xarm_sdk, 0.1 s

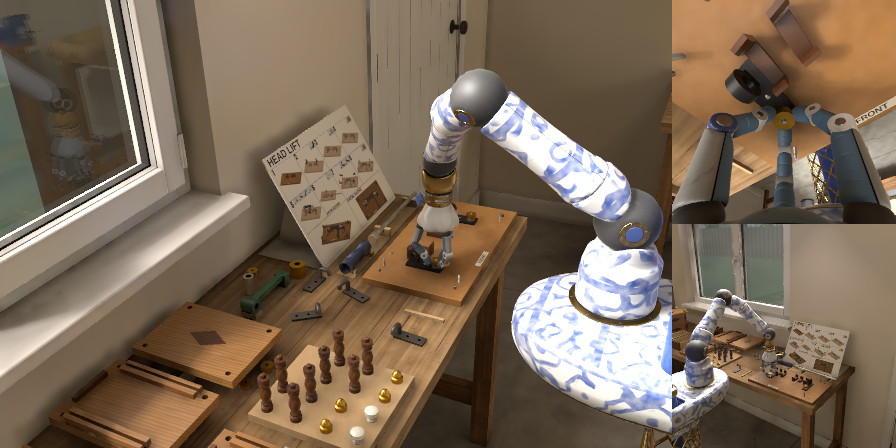R 455 -139 44, 0 1 -100, -95 -32 0, 20, tips 0 -19 146, 17 9 146, -13 9 145. Base. Camera -14 1174 893, 43 -77 -47, -88 -46 -5
arm.set_servo_cartesian([455.2, -138.7, 43.9, 179.9, 0.4, -71.6])
arm.set_gripper_position(118)
arm.move_thumb(0.0, -18.9, 145.7)
arm.move_index(16.7, 9.4, 145.9)
arm.move_middle(-12.7, 8.7, 145.2)
base.move(0.0, 0.0, 0.0)

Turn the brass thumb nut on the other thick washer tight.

arm.set_servo_cartesian([455.3, -138.7, 44.7, 179.8, 0.4, -96.6])
arm.set_gripper_position(123)
arm.move_thumb(0.0, -20.9, 146.7)
arm.move_index(17.7, 10.4, 146.9)
arm.move_middle(-14.7, 8.7, 146.2)
base.move(0.0, -0.1, 0.0)
